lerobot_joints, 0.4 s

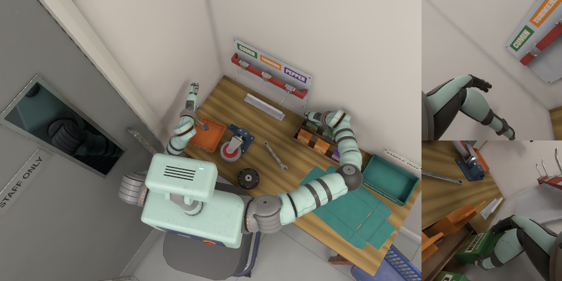R joints 61 70 -80 72 -60 47 85, 538 -364 939, 18 -7 -98, 37 93 0, 52, tips 13 5 105, 18 69 106, 3 70 105. L joints 22 9 -21 131 2 -96 59, 490 148 1123, 64 9 -76, -76 -11 -65, 81, tips 13 10 103, 18 -89 104, 3 -90 105. Torso joints 337. Base. Camera -110 -254 2406, 30 21 -93, 23 -96 -15
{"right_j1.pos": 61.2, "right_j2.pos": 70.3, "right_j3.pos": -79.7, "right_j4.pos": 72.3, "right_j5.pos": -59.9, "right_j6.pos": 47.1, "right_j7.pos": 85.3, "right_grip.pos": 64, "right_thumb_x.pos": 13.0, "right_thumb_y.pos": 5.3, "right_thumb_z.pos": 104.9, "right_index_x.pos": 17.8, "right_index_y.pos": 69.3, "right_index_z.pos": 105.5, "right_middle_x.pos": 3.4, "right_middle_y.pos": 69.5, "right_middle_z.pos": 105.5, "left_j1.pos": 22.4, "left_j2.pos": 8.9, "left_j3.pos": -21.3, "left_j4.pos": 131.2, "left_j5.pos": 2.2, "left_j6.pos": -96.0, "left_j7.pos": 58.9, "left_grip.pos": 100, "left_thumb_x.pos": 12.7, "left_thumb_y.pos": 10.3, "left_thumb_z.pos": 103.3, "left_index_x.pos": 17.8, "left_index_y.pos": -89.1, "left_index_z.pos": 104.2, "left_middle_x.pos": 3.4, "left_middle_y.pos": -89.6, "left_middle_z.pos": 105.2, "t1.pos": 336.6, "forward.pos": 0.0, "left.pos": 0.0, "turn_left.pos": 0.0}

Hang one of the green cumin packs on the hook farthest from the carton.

{"right_j1.pos": 68.5, "right_j2.pos": 76.7, "right_j3.pos": -80.8, "right_j4.pos": 78.8, "right_j5.pos": -62.9, "right_j6.pos": 52.3, "right_j7.pos": 91.1, "right_grip.pos": 45, "right_thumb_x.pos": 12.7, "right_thumb_y.pos": 15.6, "right_thumb_z.pos": 103.9, "right_index_x.pos": 17.8, "right_index_y.pos": 61.4, "right_index_z.pos": 104.6, "right_middle_x.pos": 3.4, "right_middle_y.pos": 63.6, "right_middle_z.pos": 104.5, "left_j1.pos": 22.4, "left_j2.pos": 8.9, "left_j3.pos": -21.3, "left_j4.pos": 131.3, "left_j5.pos": 2.2, "left_j6.pos": -96.0, "left_j7.pos": 58.9, "left_grip.pos": 100, "left_thumb_x.pos": 12.7, "left_thumb_y.pos": 10.3, "left_thumb_z.pos": 103.3, "left_index_x.pos": 17.8, "left_index_y.pos": -89.0, "left_index_z.pos": 104.3, "left_middle_x.pos": 3.4, "left_middle_y.pos": -89.5, "left_middle_z.pos": 105.3, "t1.pos": 336.7, "forward.pos": -0.2, "left.pos": -0.1, "turn_left.pos": 0.0}
